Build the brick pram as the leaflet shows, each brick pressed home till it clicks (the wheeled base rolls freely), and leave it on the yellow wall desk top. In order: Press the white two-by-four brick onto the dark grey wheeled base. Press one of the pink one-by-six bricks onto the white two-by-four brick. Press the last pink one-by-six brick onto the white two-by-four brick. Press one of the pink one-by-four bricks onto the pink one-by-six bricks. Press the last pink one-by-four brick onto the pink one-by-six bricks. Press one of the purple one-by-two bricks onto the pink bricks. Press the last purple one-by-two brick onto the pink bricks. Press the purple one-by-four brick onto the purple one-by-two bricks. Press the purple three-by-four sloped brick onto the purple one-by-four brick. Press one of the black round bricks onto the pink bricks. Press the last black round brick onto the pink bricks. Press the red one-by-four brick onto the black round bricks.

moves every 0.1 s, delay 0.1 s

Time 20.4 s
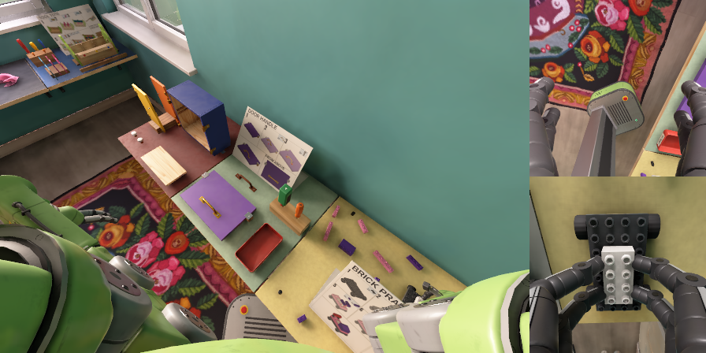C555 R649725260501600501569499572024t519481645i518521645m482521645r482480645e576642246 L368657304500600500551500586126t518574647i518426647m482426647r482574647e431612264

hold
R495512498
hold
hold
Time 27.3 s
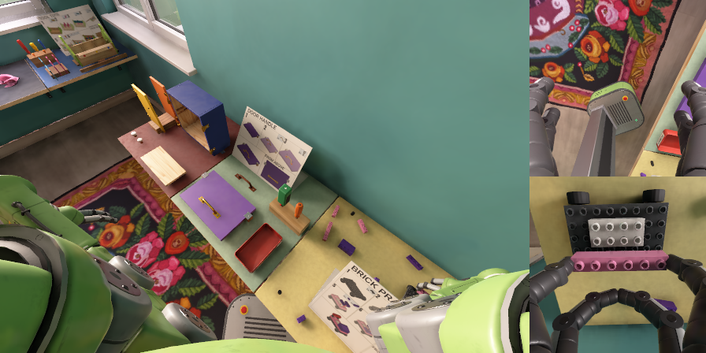C555 R655718268500600500428500570088t519450646i518554646m482504639r482495639e582638250 L367657304500600500551500586126t518574647i518426647m482426647r482574647e430612263

hold
hold
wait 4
R499499500
hold
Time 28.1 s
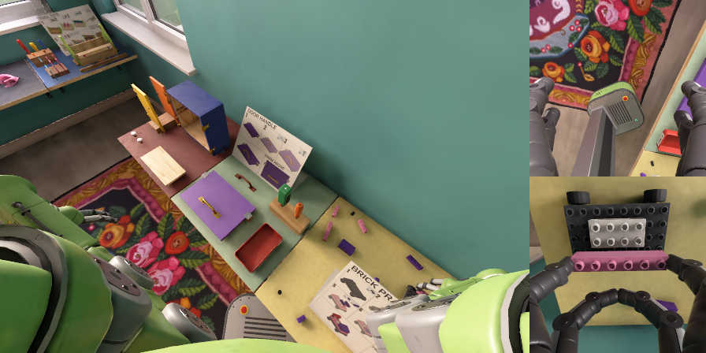C555 R655718268501600500428500570088t519450646i518554646m482504639r482495639e582638249 L367657304500600500551500586126t518574647i518426647m482426647r482574647e430612263

hold
hold
R501504498500500501500
R502509498
R502512498
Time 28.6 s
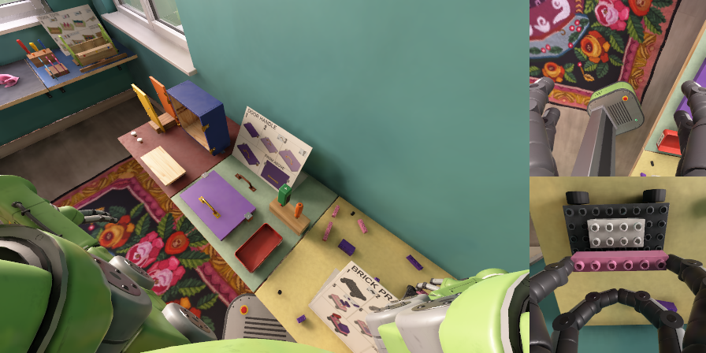C555 R655718268500600500428500570088t519450646i518554646m482504639r482495639e583638249 L368657304500600500551500586126t518574647i518426647m482426647r482574647e430612263

R501511499
R500508499
R499506500
hold
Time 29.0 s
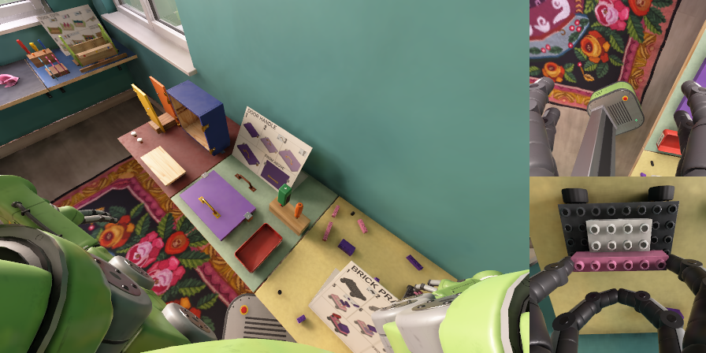C555 R656723268499600500428500570088t519450646i518554646m482504639r482495639e584637250 L367657304500600500551500586126t518574647i518426647m482426647r482574647e430612263

hold
R500499499
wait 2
R500501499500499500500
R500502498
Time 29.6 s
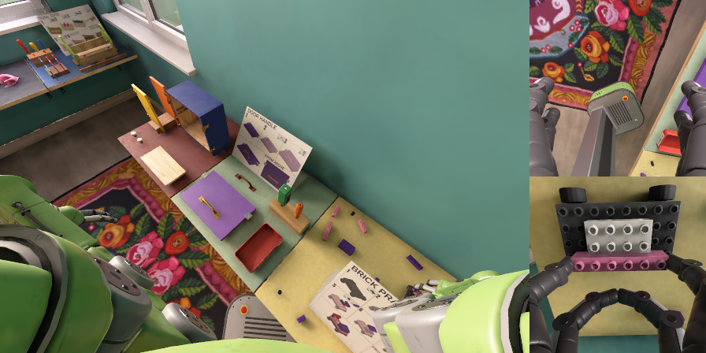C555 R656724268500600500428500570088t519450646i518554646m482504639r482495639e585637250 L367657304500600500551500586126t518574647i518426647m482426647r482574647e430612263

hold
R500501499
hold
R499501500
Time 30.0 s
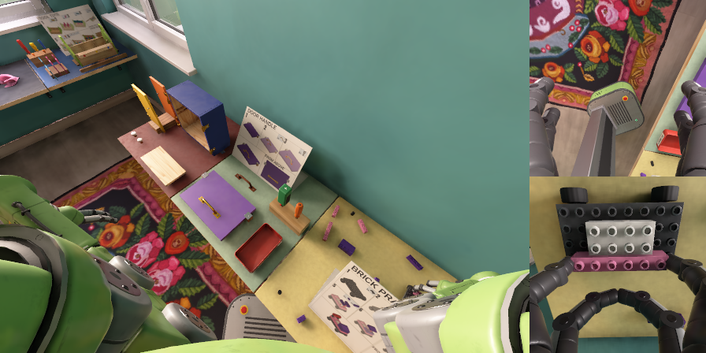C555 R656725267500600500428500569088t519450646i518554646m482504639r482495639e585637250 L367657304500600500551500586126t518574647i518426647m482426647r482574647e430612263

R499502500501500500500
R499503499
R499504499
R498506499i501436480m500475483
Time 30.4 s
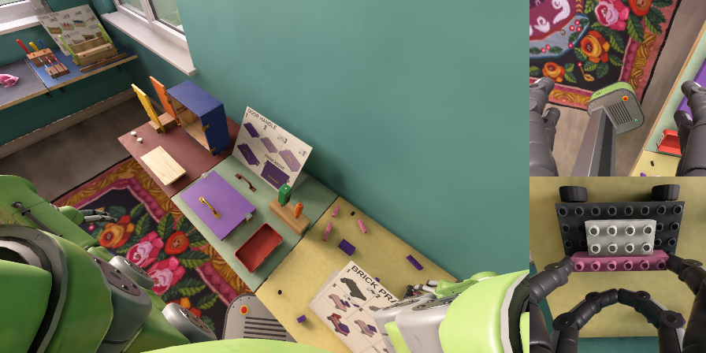C555 R656725268500600501428500569088t519450646i518554646m482504639r482495639e586637250 L368657304500600500551500586126t518574647i518426647m482426647r482574647e430612263

R497507499
R496508499i501436480
R496509499501500500500i501436480
R496511498i501436480
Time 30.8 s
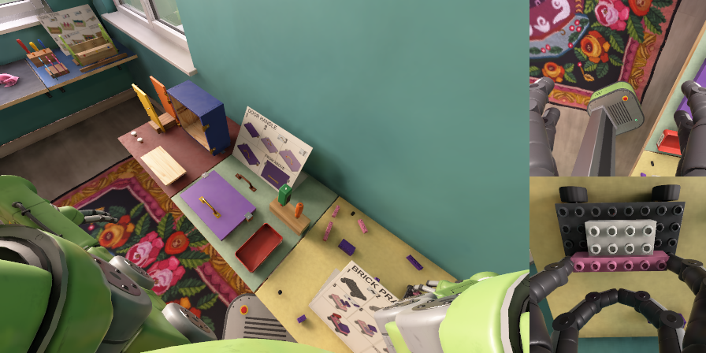C555 R656725268500600500428500569088t519450646i518555646m482504639r482495639e586637250 L368657304500600500551500586126t518574647i518426647m482426647r482574647e431612263

R495512498i501436480
R495513498
hold
R495513498
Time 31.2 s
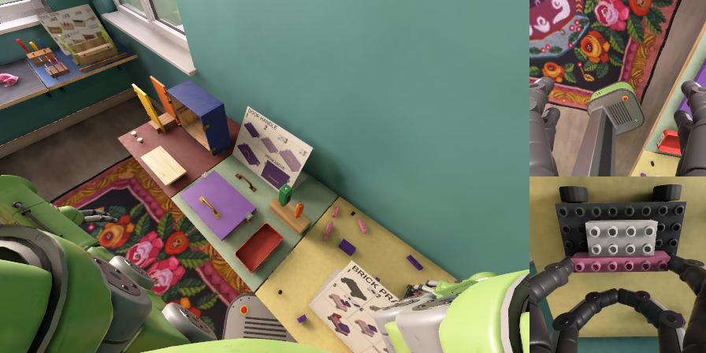C555 R657725268501600501428500569088t519451646i518555645m482504639r482495639e586637250 L368657304500600500551500586126t518574647i518426647m482426647r482574647e431612264

hold
hold
R497506499
R499500500500500501500
R500498500
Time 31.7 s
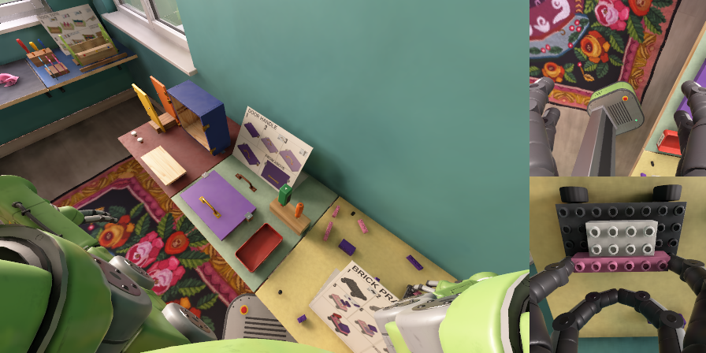C555 R657725268501600501428500569088t519451646i518555645m482504639r482495639e586637250 L368657304500600500551500586126t518574647i518426647m482426647r482574647e431612263

R500497499
R500497499
hold
hold
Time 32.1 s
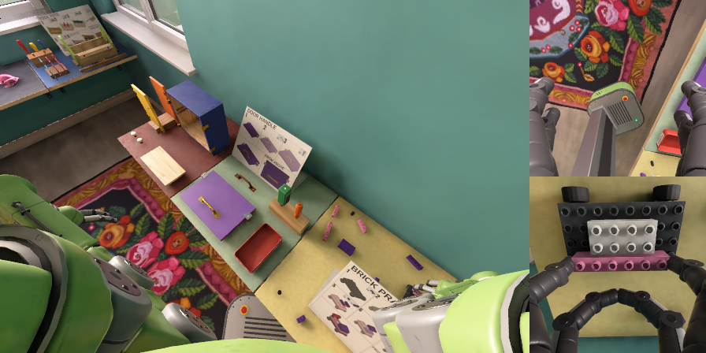C555 R655724267500600500428500569088t519451646i518555645m482504639r482495639e584637250 L367656304500600500551500586126t518574647i518426647m482426647r482574647e430612263

hold
hold
R499500500
hold
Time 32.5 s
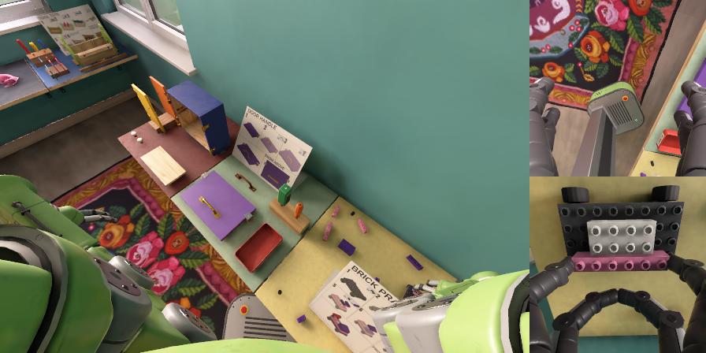C555 R656724268500600501428500569088t519451646i518555645m482504639r482495639e585637250 L368657304500600500551500586126t518574647i518426647m482426647r482574647e430612263

R499501500
hold
R499501499
R500501499
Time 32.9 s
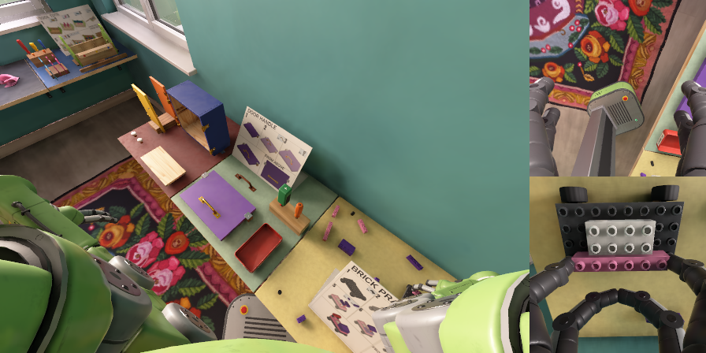C555 R655725268500600500428500569088t519451646i518555645m482504639r482495639e585637250 L367657304500600500551500586126t518574647i518426647m482426647r482574647e430612263

hold
R500501499
R499503499
R499504499
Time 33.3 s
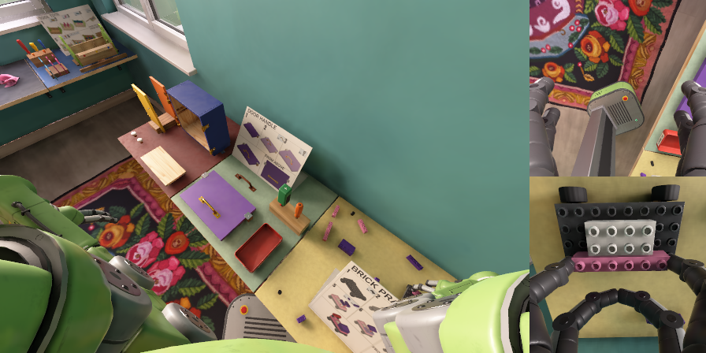C555 R655725268500600500428500569088t519451646i518555645m482504639r482495639e585637250 L367657304500600500551500586126t518574647i518426647m482426647r482574647e430612263

R498505499
R497506499
R497507499
R497508499
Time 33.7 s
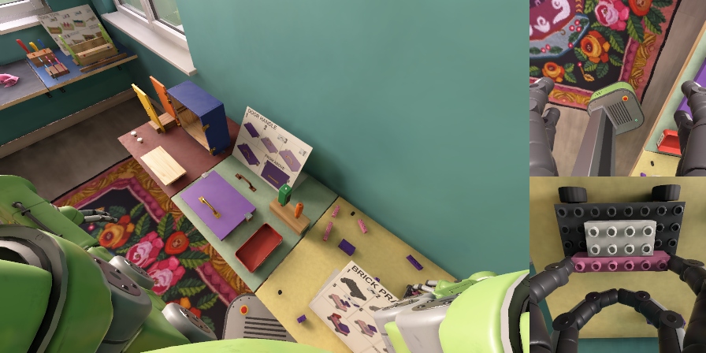C555 R656725268500600500428500569088t519451646i518555645m482504639r482495639e586637250 L368657304500600500551500586126t518574647i518426647m482426647r482574647e431612263

R496510499
R496511498
R496511498
R495510498501500501500
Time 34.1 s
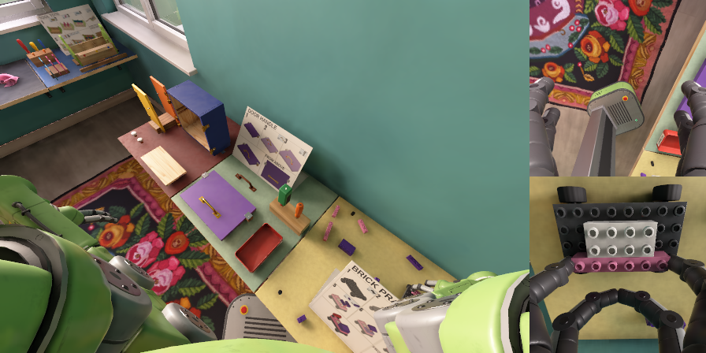C555 R656726268501600500428500569088t519451646i518555645m482504639r482495639e586637250 L368657304500600500551500586126t518574647i518426647m482426647r482574647e431612263

hold
hold
hold
R496509498t500544489i500438483m500476484r500524484
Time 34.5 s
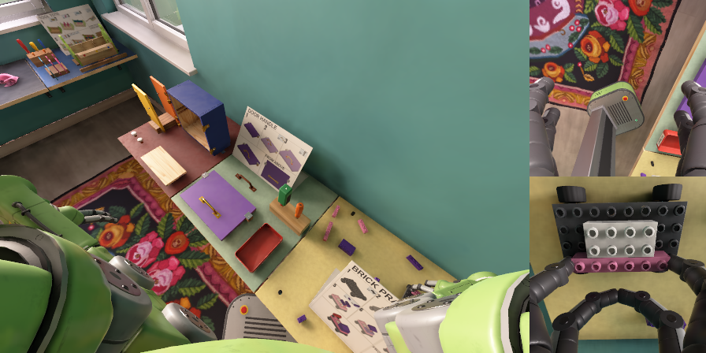C555 R656726268501600500428500569088t519451646i518555645m482504639r482495639e586637250 L368657304500600500551500586126t518574647i518426647m482426647r482574647e431612263

R498504498t500522498i500468498m500488493r500512493
R500500499500500501500t500499500i500500501m500499500r500501500
R500499499i500501500m500501500r500499500
Rt500498500m500501500r500499500
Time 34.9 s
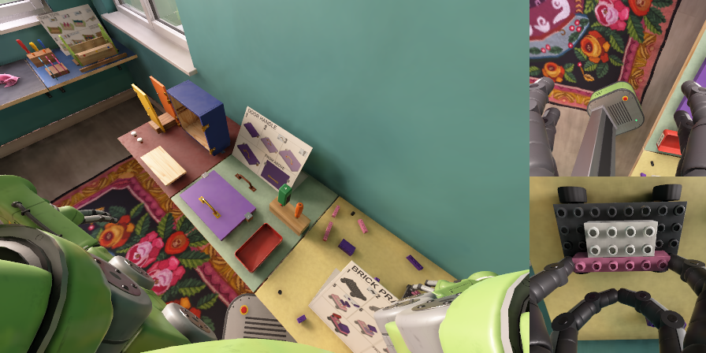C555 R655726268500600500428500569092t519450646i518558646m482506640r482493640e585637250 L367657304500600500551500586126t518574647i518426647m482426647r482574647e430612263

Rt500498500i500501500m500501500r500499500
Rt500497500i500502500m500502500r500498500
R499496500t500493500i500507501m500518504r500482504
R500492500t500489501i500511501m500532506r500468506
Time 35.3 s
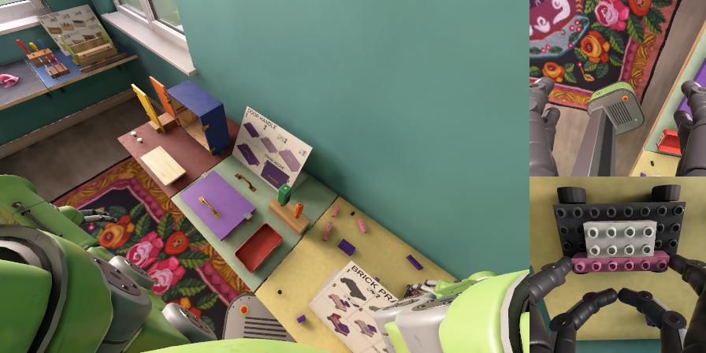C555 R655726268500600500428499569097t519447646i518560645m482508640r482491640e585637250 L367657304500600500551500586126t518574647i518426647m482426647r482574647e430612263

R500485500t500489501i500513501m500541505r500459505
R499480500500498500500t500500501i500496501m500522502r500479502
R490480507500490500500i500495500m500515500r500486500
R480482516500482500500t499498500i500501500m500512500r500488500
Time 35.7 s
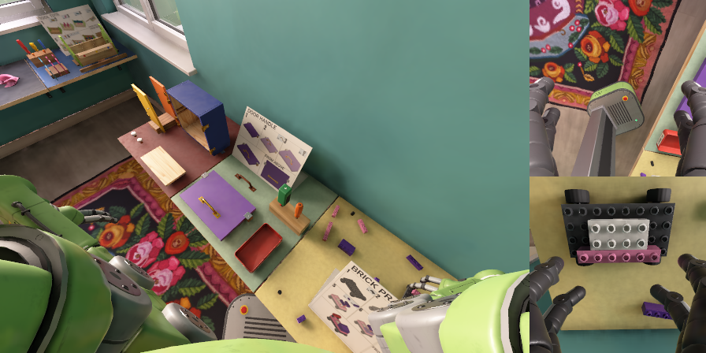C555 R655719268500600500426500567113t519438647i518567647m482545647r482454647e583638250 L367657304500600500551500586126t518574647i518426647m482426647r482574647e430612263

R467490527500477500500t499491500i500509500m500516500r500485500
R458496534500475500500t500493500i500507500
R452501538500474501500t500499500i500502500
R453502539500474501500t500503500i500498500
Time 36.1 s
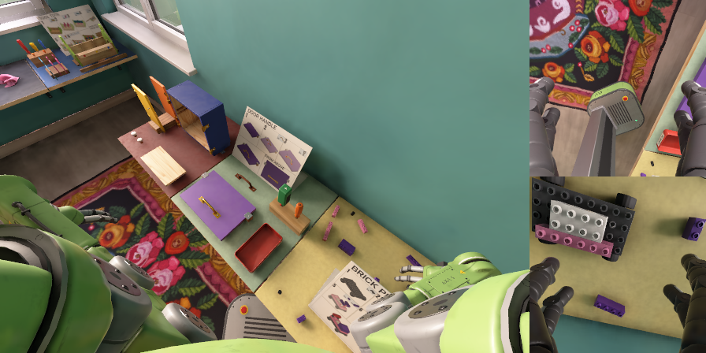C555 R641715280501600500408501540126t518432647i518574647m482561647r482440647e572640250 L368657304500600500551500586126t518574647i518426647m482426647r482574647e430612263

R454503538500473501500t500504500i500496500r500499500
R455503538501473500500t500504500i500496500
R454503537501473501500i500496500
R455502537501473501500i500496500
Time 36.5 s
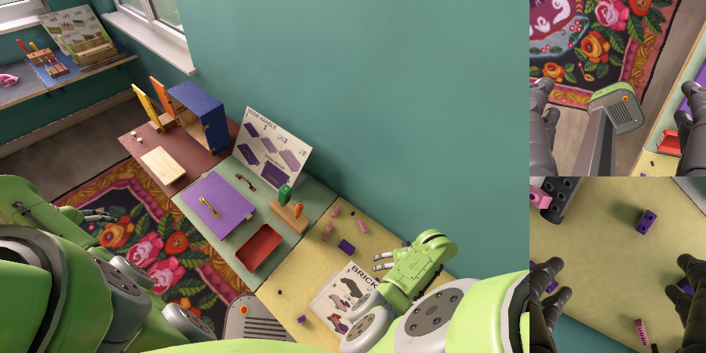C555 R622717296501600499400501503116t518437647i518569647m482562647r482438647e562642250 L368657304500600500551500586126t518574647i518426647m482426647r482574647e430612263

R455502537501472501500i500496500
R455502538501472501500i500496500
R455502537501473501500i500496500
R455501537501473501500
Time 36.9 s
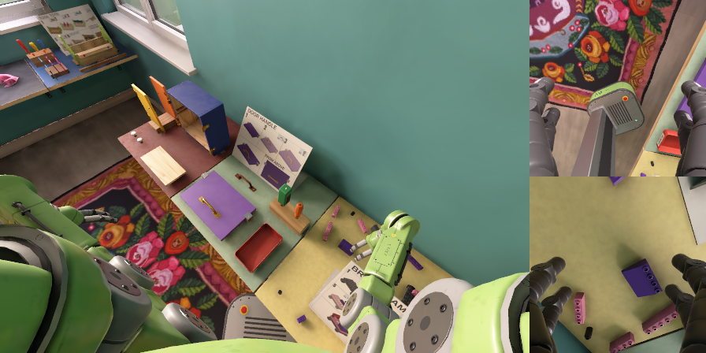C555 R604717312500600499407500464110t518438647i518564647m482562647r482438647e558642251 L368657304500600500551500586126t518574647i518426647m482426647r482574647e430612263

R454502538501473501500
R454502538501474501500
R457502536501476501500
R460503534501477501500
